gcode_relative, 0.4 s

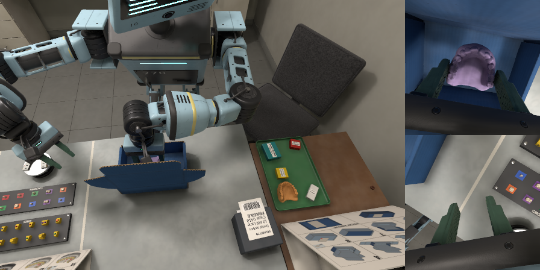R 515 -305 956, 9 28 -95, 76 -64 -12, 40. L 525 -39 934, 13 1 -99, 2 -100 -1, 66. Base. Camera 848 93 1607, -54 6 -84, 5 100 4

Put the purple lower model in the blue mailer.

T2 G91 G1 X9.5 Y-38.4 Z-34.9 A0.0 B0.1 C2.1 S38.9
